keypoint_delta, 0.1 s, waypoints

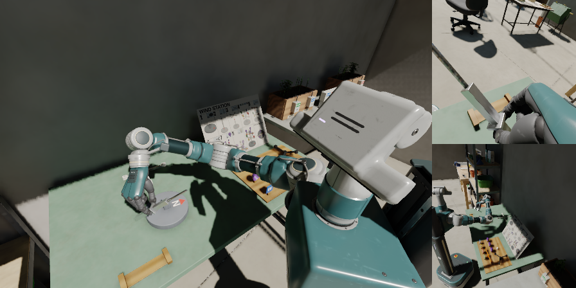R -198 532 419, 30 95 -10, -30 0 -95, 1, tips 16 37 124, 17 60 125, 6 45 62, -10 43 56, -22 42 51. Base. Camera 683, 1 56 83, 100 -2 0

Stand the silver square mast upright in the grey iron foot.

R488498536529484465526484476t503517494i502484494m500500501r500500500l501499500 B500500500
